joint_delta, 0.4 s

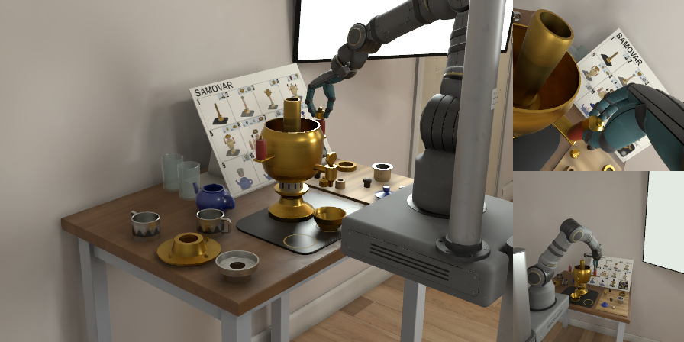R joints -97 -31 -115 108 -16 27 -23, 494 -158 235, -1 1 -100, 99 12 -1, 17, tips 12 25 104, 20 54 104, 5 55 105. Torso joints 566. Base. Camera -581 1220 730, 64 -68 -35, -73 -68 -1

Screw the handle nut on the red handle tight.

R415609400545497433689485t502513496i499494498m500493498 B500500500
